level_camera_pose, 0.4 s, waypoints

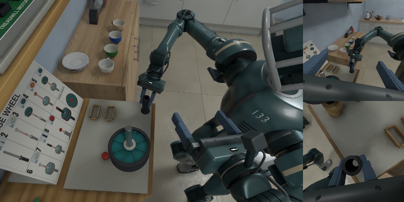R 23 690 498, -21 87 -44, -91 -1 42, 31. L 135 359 222, -30 22 93, 94 24 25, 110. Base. Camera 1625, 6 80 59, 100 -7 0
R506673375479587456409499542031 L534590305470522593594524525110 B500500500

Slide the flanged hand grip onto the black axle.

R502636366485587454405500531000
